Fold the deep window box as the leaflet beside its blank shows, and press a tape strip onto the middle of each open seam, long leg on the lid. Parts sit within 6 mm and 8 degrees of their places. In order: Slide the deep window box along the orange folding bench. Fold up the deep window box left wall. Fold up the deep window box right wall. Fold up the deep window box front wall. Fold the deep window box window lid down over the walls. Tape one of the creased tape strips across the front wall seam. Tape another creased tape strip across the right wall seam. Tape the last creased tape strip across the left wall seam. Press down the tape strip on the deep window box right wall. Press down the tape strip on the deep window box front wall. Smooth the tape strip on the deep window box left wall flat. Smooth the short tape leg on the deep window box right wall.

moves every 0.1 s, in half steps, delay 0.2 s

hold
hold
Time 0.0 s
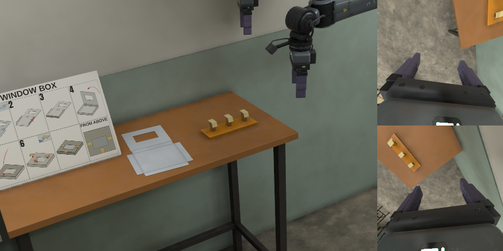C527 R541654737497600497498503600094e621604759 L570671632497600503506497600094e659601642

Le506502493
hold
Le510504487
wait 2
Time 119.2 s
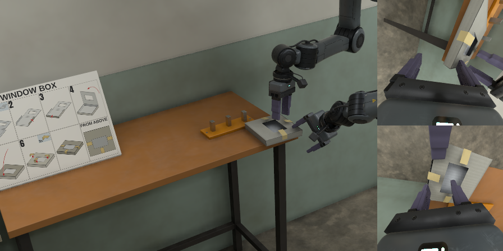C527 R564717679491599492429488430051e635671740 L578730660452566558458425551086e664651577

R510510493500526500500
R501522497500508500500 L503502501
R499532498
R497536499
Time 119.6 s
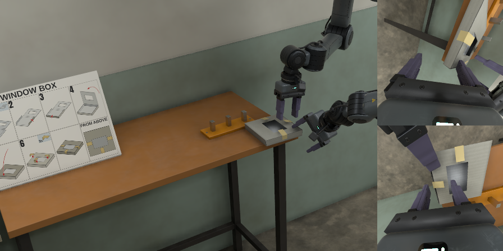C527 R568718677489599496409488461051e629670746 L578730661452567558458425551086e664651577

R497534499
R497526499
R497514499
hold
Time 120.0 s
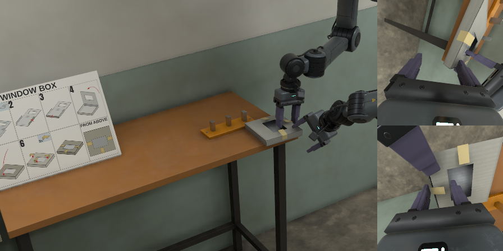C527 R567725676489599496408488462051e634671740 L578730661452567557457426551086e664651577

hold
hold
R503500501500500500485
R503502501
R503502501
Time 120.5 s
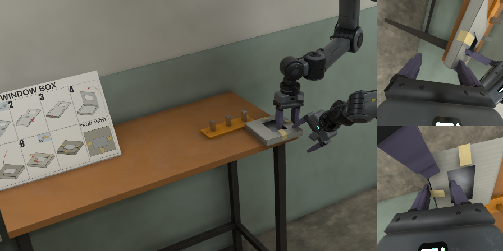C527 R567727676489599496408488462051e635671738 L578730661452567557457426551086e664651577

hold
hold
hold
hold
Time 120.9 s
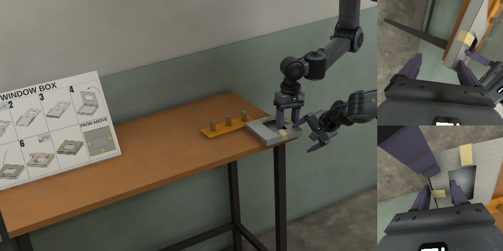C527 R567727676489599496408488462043e636671739 L578730661452567557457425551086e664651577

hold
R502502499500500500497
hold
hold
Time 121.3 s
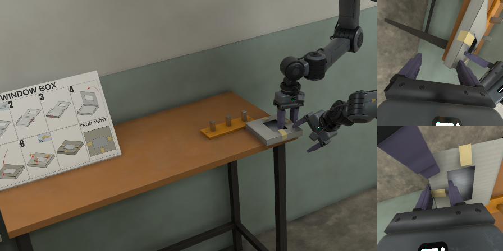C527 R567727676489599496408488462038e636671739 L579730661453567557458425551086e664651577

R501502502500500500508
hold
hold
hold
hold
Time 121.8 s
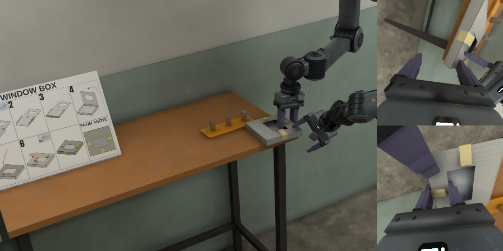C527 R567727676489599496408488462041e636671739 L579730661453567558458425551086e664651577

hold
hold
hold
R502498499
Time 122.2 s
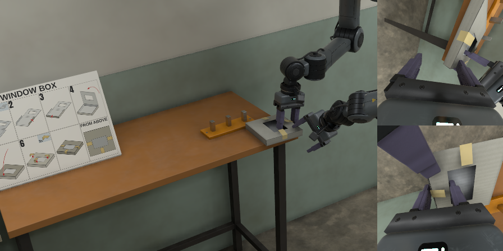C527 R567727677489599496408488462046e636671739 L579730661453567557458425551086e664651577

R502496499
R503488501
R505476502
R505466502
R505462502
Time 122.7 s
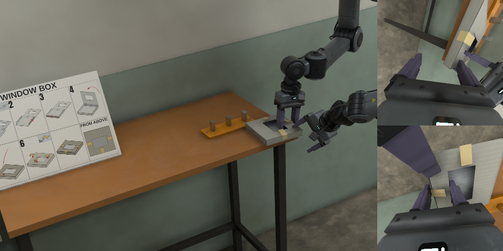C527 R568726677489599496408488462046e635670740 L579730661453567557458425551086e664651577

R509466505504500498500
R514478511510500493500
R520490520517502490500
R527500525519502489500
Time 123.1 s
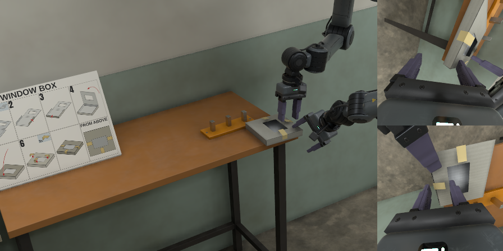C527 R570718677489599497408489462046e628669747 L579730661453567557458425551086e664651577

R523504522514500492500
hold
R503500501502500499500
R500500500
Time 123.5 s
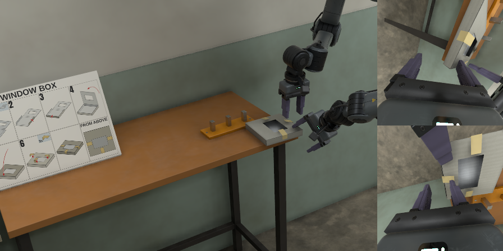C527 R574717682496599509408499462046e619667752 L579730661453567557458425551086e664651577

hold
hold
R500510500
R497518499
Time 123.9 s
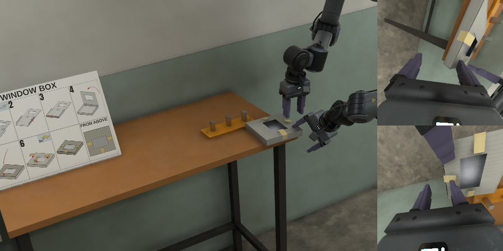C527 R574717682496599510408500462046e618667752 L579730661453567557458425551086e664651577

R497516499
R497512499
R497508499
hold
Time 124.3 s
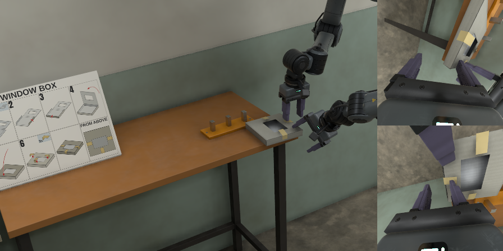C527 R574720682496599510407500462046e620668751 L579730661453567557457425551086e664651577

R500502500
hold
R501502502
hold
hold
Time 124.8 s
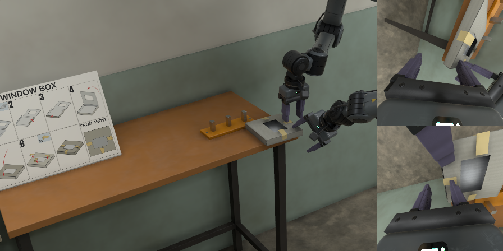C527 R574721682496599510408500462046e621668750 L579730661453567557457425551086e664651577

hold
R503504501
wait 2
R501500502
R500498500
R500494500
R500490500
R500484500
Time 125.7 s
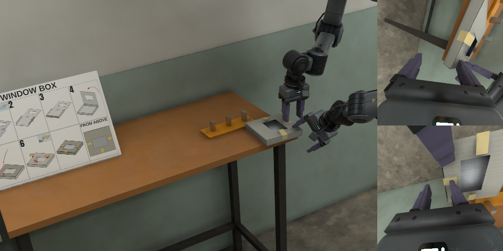C527 R574721682496599510408500462046e621668750 L579730661453567557458425551086e664651577

R500480496500498500500
R495484485500480500500
R488492473500460500500
R484496459500442500500
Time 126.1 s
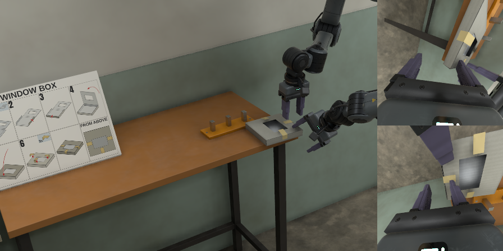C527 R574718682496599510408500461046e618667751 L579730661453567557458425551086e664651577

R479498448500428500500
R479498444500422500500
R480500445500422500500
R480500445500422500500
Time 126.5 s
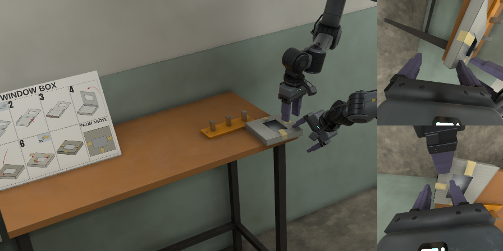C527 R570716673492599507432500427046e618669745 L579730661453567557458425551086e664651577

R479500444500422500500
R479500444500422500500
R480502445498424501500
R484504455498436501500
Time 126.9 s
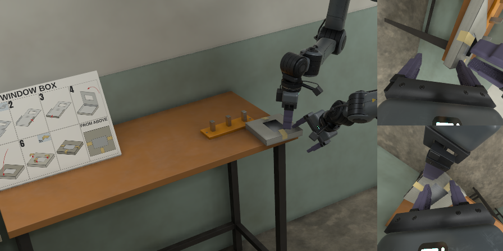C527 R565716661490599502486501401046e620670734 L579730661453567557457425551086e664651577

R490504467500452500500
R494502483500474500500
R499502494500492500500
hold
